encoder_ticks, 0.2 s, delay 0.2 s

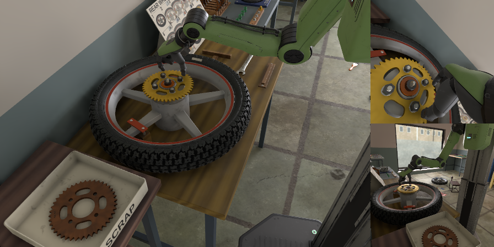R joints 12 17 93 -71 12, 546 -312 178, -4 -16 -99, 97 -23 -1, 44, tips 15 6 125, 15 86 125, 6 43 74, -10 41 66. Torso joints 896. Base. Camera 287 535 777, 19 -69 -70, -98 -21 -6
2187,2237,3105,1239,2179,44,15,6,125,15,86,125,6,43,74,-10,41,66,896,0,0,2048

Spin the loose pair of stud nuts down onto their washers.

2174,2239,3121,1235,2184,34,15,12,124,15,79,125,5,44,74,-10,40,66,896,0,0,2048
